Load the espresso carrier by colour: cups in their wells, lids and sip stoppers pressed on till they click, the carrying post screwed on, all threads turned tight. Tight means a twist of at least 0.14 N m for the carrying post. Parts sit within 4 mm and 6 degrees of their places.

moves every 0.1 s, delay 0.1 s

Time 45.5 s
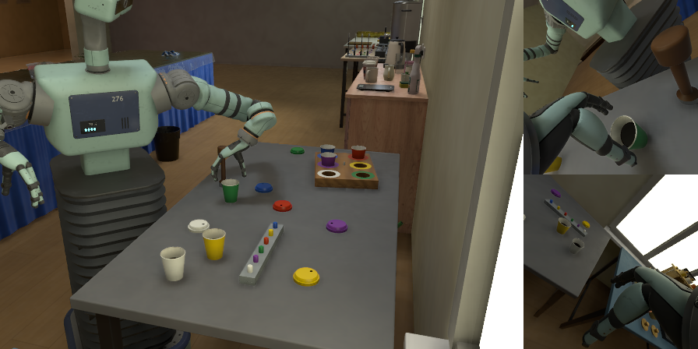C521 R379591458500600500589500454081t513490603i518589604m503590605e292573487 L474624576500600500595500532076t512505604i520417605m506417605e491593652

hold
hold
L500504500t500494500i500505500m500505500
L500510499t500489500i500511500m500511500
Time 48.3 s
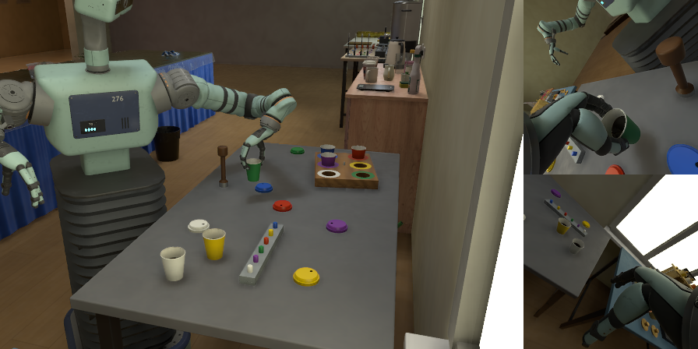C521 R379591458500600500589500454081t513490603i518589604m503590605e292573487 L493616581499600499574501567040t513487604i519434606m505434605e487589660

L547499517501472499500
L549499517500470499500
L550499517500469499500
L550499518501469499500
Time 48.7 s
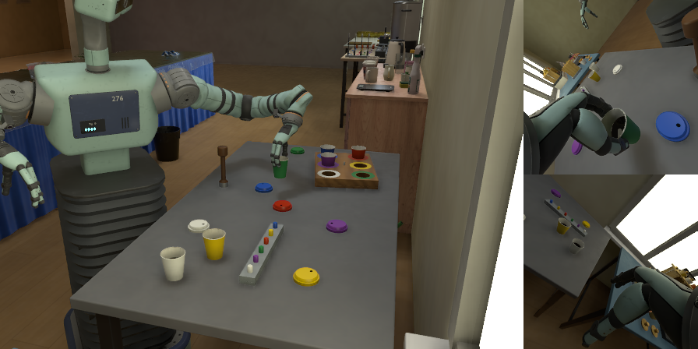C521 R379591458500600500589500454081t513490603i518589604m503590605e292573487 L515616589500600499539501592040t513487604i519434606m505434605e483591663

L551498518501469499500t499488498i500506499m501506499
L551498517500469499500e504503495
L551499517500469499500e506504492
L551499517500469499500
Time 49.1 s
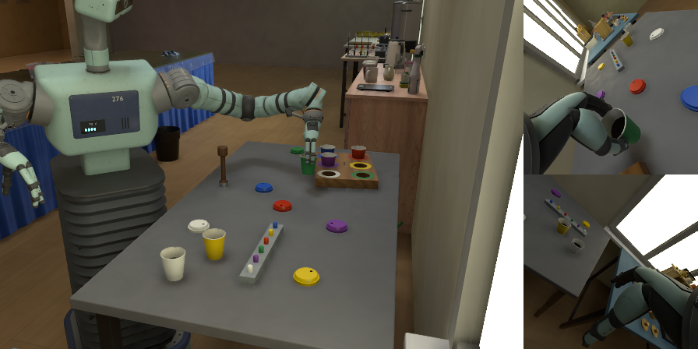C521 R380591458500600500589500454081t513490603i518589604m503590605e292574487 L538617596499600500493500600040t512487604i520434605m506434605e483591663

L550498517501469499500
L547498516501470499500
L544498515501473498500
L539498513501476498500
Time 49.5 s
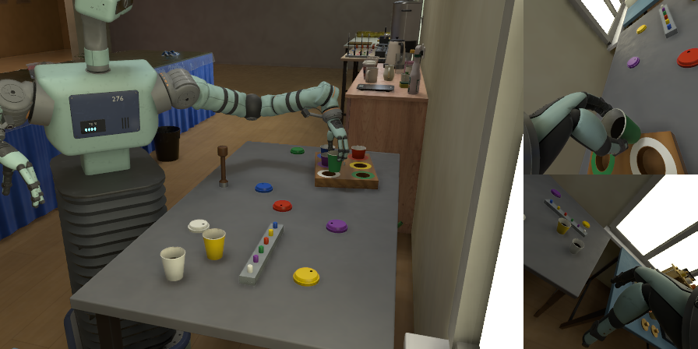C521 R380591458500600500589500454081t513490603i518589604m503590605e292574487 L562617605499600500446499584040t511487604i520434605m506434605e489589658

L535499512500478498500
L530500510500481498500t502488498
L525501508501484499500
L520502507501487499500
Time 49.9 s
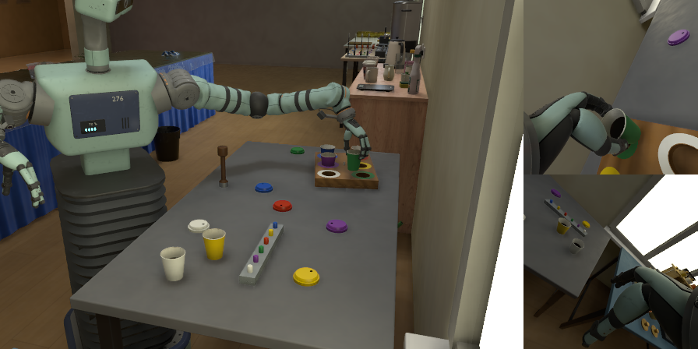C521 R380591458500600500589500454081t513490603i518589604m503590605e292573487 L574617609499600500426500567040t512487604i520434605m506434605e492587654

L515502505501490499500
L509501503500493499500
L505499502500496499500
L502498501
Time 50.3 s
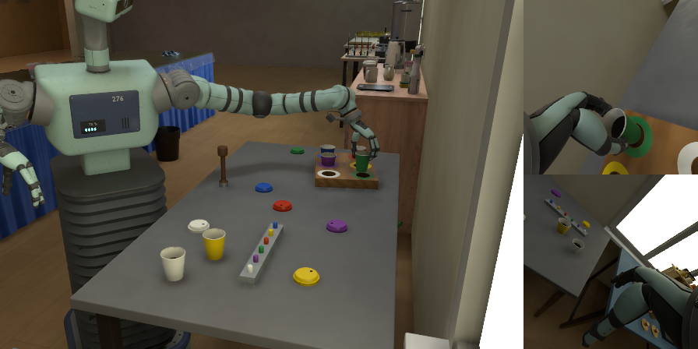C521 R380591458500600500589500454081t513490603i518589604m503590605e292573487 L581619611499600500417500556040t512487604i520434605m506434605e495585651

hold
hold
hold
hold
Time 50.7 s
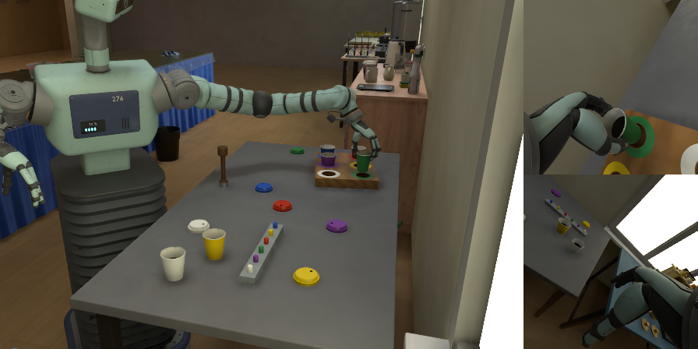C521 R380591458500600500589500454081t513490603i518589604m503590605e292573487 L581619611500600500417500556040t512487604i520434605m506434605e495585650

hold
L498497500
hold
L498498500
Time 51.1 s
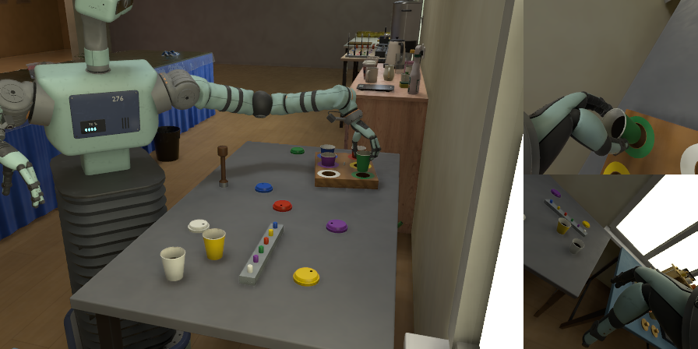C521 R380591458500600500589500454081t513490603i518589604m503590605e292573487 L581619611500600500417500556040t512487604i520434605m506434605e495585650

hold
hold
L499502500
L500508499
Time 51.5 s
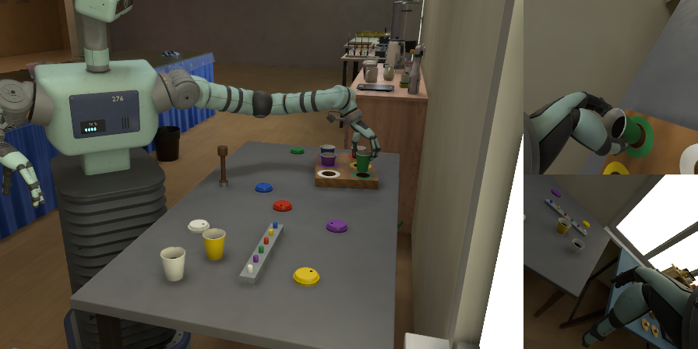C521 R380591458500600500589500454081t513490603i518589604m503590605e292573487 L581619611500600500417500556040t512487604i520434605m506434605e495585651

L501512499
L500514500
L499513500t502488498m499507498
L499510500
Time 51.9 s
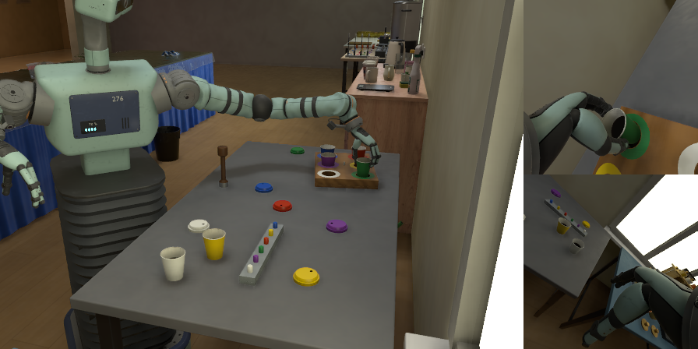C521 R380591458500600500589500454081t513490603i518589604m503590605e292573487 L582626610500600500417500556040t512487604i520434605m506434605e495588649

L499506501
L499503501
L498501500
hold
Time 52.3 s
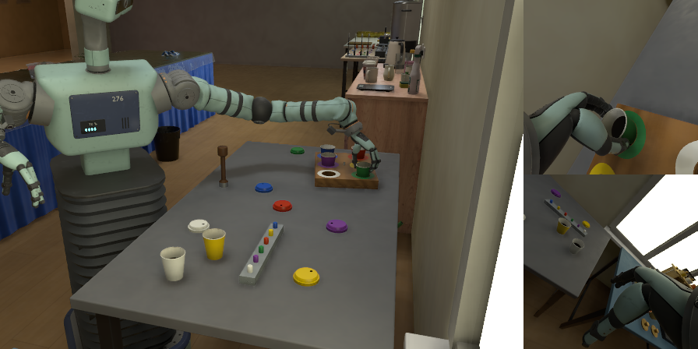C521 R380591458500600500589500454081t513490603i518589604m503590605e292573487 L582629610500600500417500556040t514487604i520434605m505435605e495590648

hold
hold
L499497500t500494500i500503500m500503500
Lt500500501i500500501m500500501
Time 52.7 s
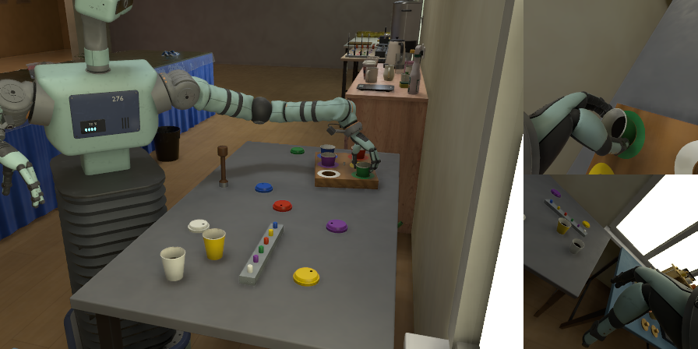C521 R380591458500600500589500454081t513490603i518589604m503590605e292573487 L582629610500600500417500556040t513487604i520434605m505435605e495590648

Lt500501500i500499500m500499500
Lt500501500i500498500m500498500
L499497501t500501499i500498499m500498499
L499496501t500502500i500497500m500497500
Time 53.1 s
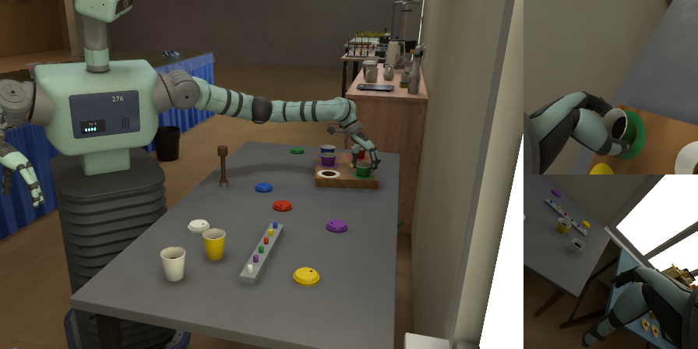C521 R380591458500600500589500454081t513490603i518589604m503590605e292573487 L582629610500600500417500556045t513490604i520432606m505432605e495590648

L499490500t500508500i500492500m500492500
L498484500t500513500i500488500m500487500
L498482500t500513500i500488500m500487500
L498483499t500508500m500492500e501495500
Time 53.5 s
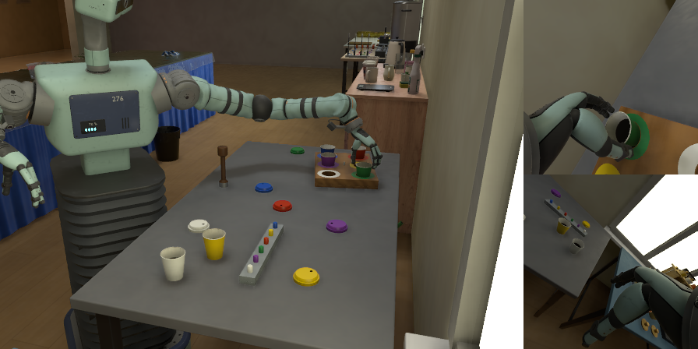C521 R380591458500600500589500454081t513490603i518589604m503590605e292573487 L582625610500600500417500556065t513499605i520422606m505422605e495588649

L494489495e499500501
L487495489
L478498479
L470498470500501500500
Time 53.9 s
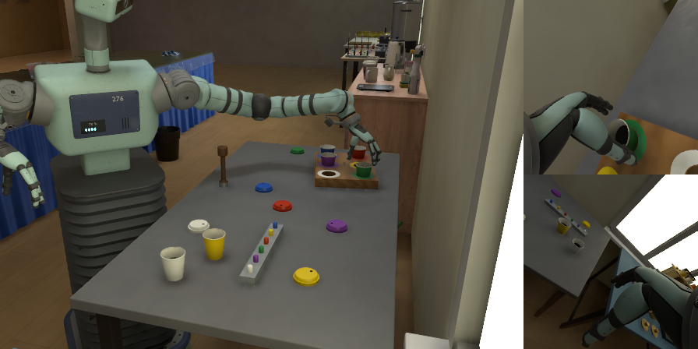C521 R380591458500600500589500454081t513490603i518589604m503590605e292573487 L578621606500600501417500556076t513505605i520417606m505417605e494588651

L464498464
L462498462
L461498461499501500500
L461498461e501502497
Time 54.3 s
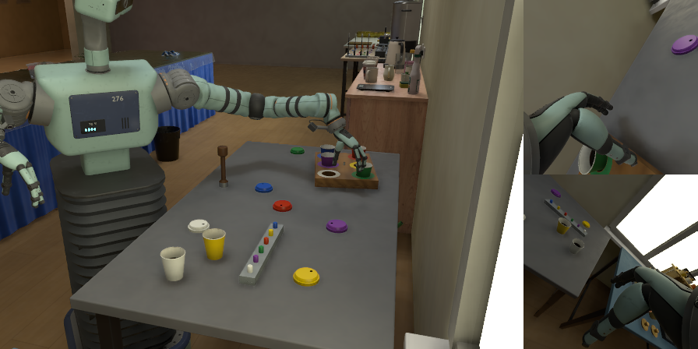C521 R379591458500600500589500454081t513490603i518589604m503590605e292573487 L563621590501600501417500556075t513505605i520417606m505417605e492588654

L461499461499501501500
L461499460499502501500
L461499460
L462498461500501501500
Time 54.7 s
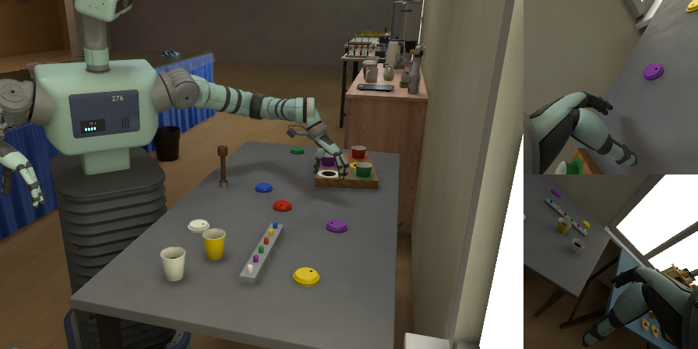C521 R379591458500600500589500454081t513490603i518589604m503590605e292573487 L546622573501600500418500558075t513505605i520417606m505417605e493588653

L462498461
L462498461e515497475
L462497461499502500500e515500469
L462498461e514503466
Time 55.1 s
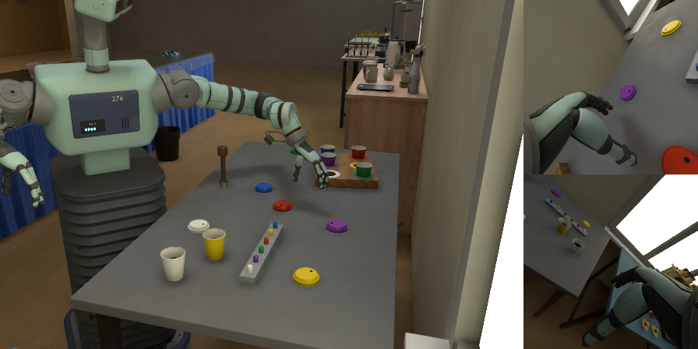C521 R379591458500600500589500454081t513490603i518589604m503590605e292573487 L529622555500600501419500558075t513505605i520417606m505417605e499585644

L462498461e513507461
L462497461500501501500e511511456
L462498461e507515452
L461498460e503518450
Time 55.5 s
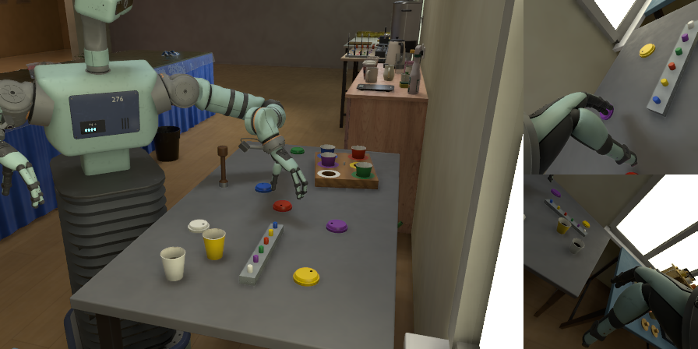C521 R379591458500600500589500454081t513490603i518589604m503590605e292574487 L513621538500600501420500560075t513505605i520417606m505417605e504588628

L462498461499502500500e498518448
L462498461e495517448
L462498462e491514447
L462498462500501500500e487512447
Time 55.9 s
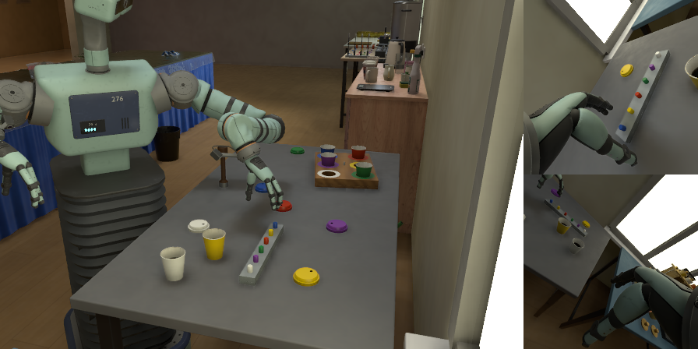C521 R379591458500600500589500454081t513490603i518589604m503590605e292573487 L494621518500600500421500561075t513505605i520417606m505417605e503596599

L462498462
L463498462499501501500
L466498465499501501500
L469498470
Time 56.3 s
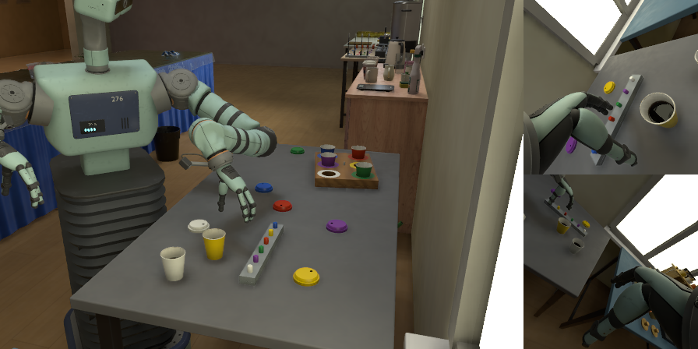C521 R379591458500600500589500454081t513490603i518589604m503590605e292573487 L478621501500600501421500562075t513505605i520417606m505417605e495599577

L476499477499501500500
L484501484
L491504492
L496506498
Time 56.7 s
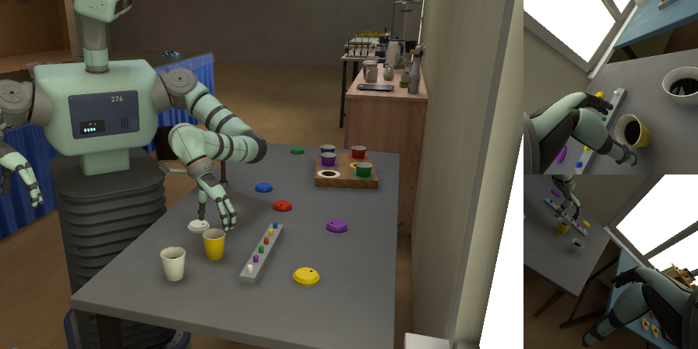C521 R379591458500600500589500454081t513490603i518589604m503590605e292573487 L470623492500600500422500562075t513505605i520417606m505417605e489600569

hold
hold
hold
L500499501
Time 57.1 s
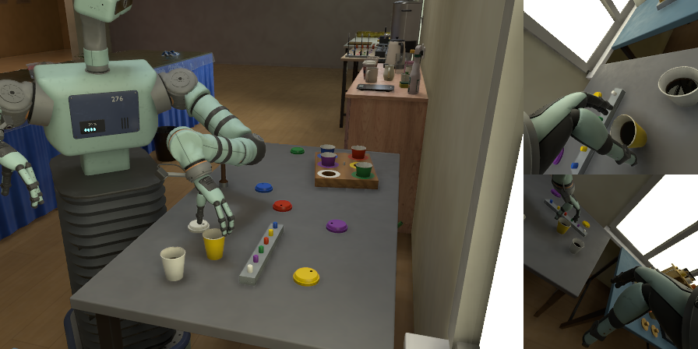C521 R379591458500600500589500454081t513490603i518589604m503590605e292573487 L469624492500600500422500562075t513505605i520417606m505417605e489600569

L500500501t500498500i500502500m500503500
L501505501t500492500i500508500m500508500
L501510501t500489500i500511500m500512500
L501512501t500490500i500510500m500512500
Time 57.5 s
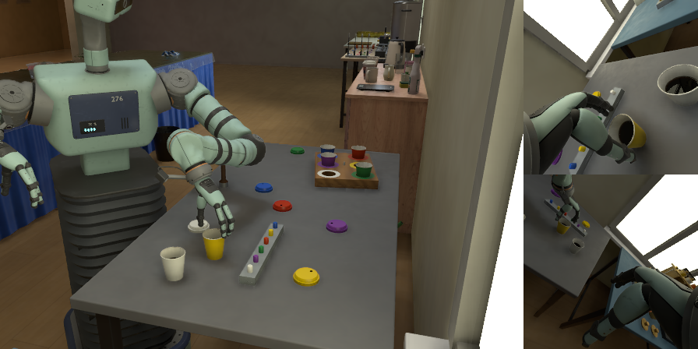C521 R379591458500600500589500454081t513490603i518589604m503590605e292573487 L470626492500600500422500562065t513500605i520422606m505422605e489601569

L501512501t500490500i500510500m500511500
L500510502t500491500i500505500m500505500
L499507502t500502500i500504500m500501500
Lt499500500i500501500m500502500
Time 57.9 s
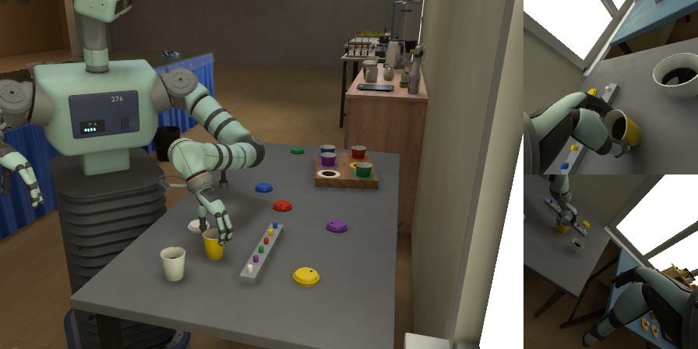C521 R379591458500600500589500454081t513490603i518589604m503590605e292573487 L470631492500600500422500562046t513491605i520432606m505432606e488603571

Lt500495499i500503499m500505499
Lt500488499i500505499m500506499
L500498501t501487498i499506499m500506498
Lt500486498i499508499m500509498
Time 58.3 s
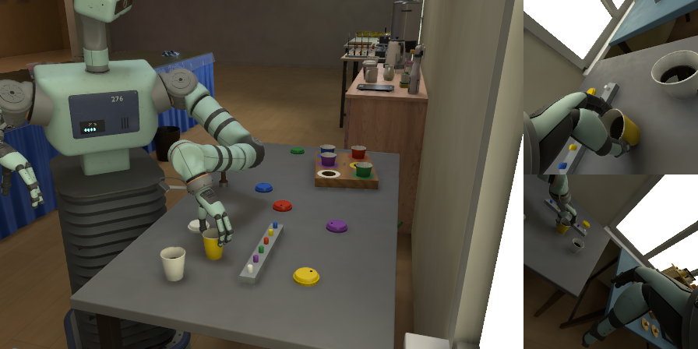C521 R379591458500600500589500454081t513490603i518589604m503590605e292573487 L470632492500600500422500562043t513490605i520434605m505434605e488604571

Lm500509498
Li500508499
hold
L501498502
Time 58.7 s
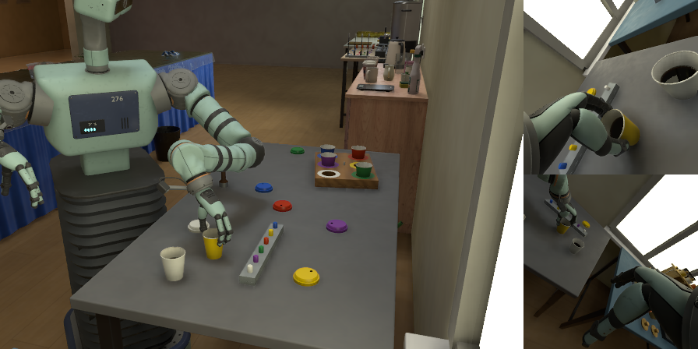C521 R379591458500600500589500454081t513490603i518589604m503590605e292573487 L470632492500600500422500562040t513488604i520436605m506436605e488604571

hold
hold
hold
L500494501
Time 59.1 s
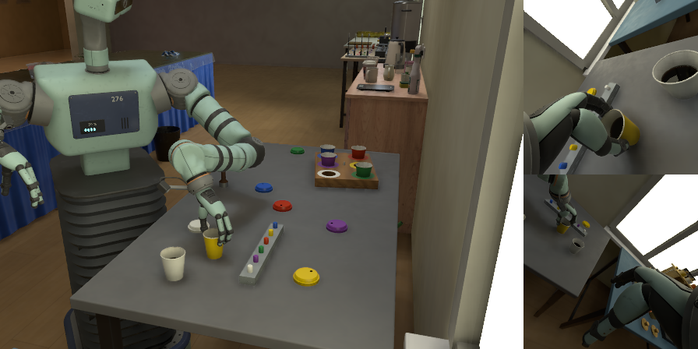C521 R379591458500600500589500454081t513490603i518589604m503590605e292573487 L470632492500600500422500562039t513488604i520437605m506436605e488604571

L500488501
L501478502t501489499i499505500
L502469503t501490499m499506499
L503463506i499504499
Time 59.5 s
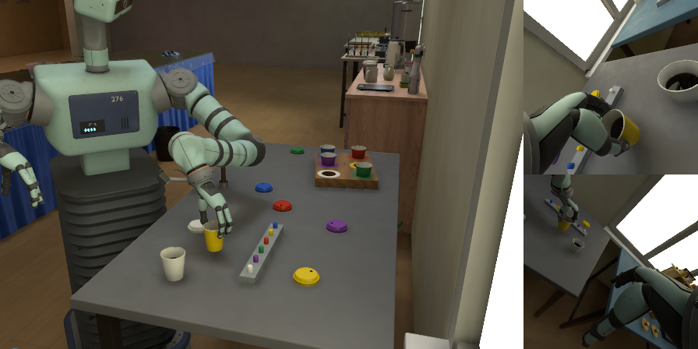C521 R379591458500600500589500454081t513490603i518589604m503590605e292573487 L471623493500600500422500562039t513488604i520436605m505436605e489601569

L506461509t501491499m500505499
L509467513t501493499i500503499m500504499
L512476517i500503500
L516485521t500490499i500504500m500505499
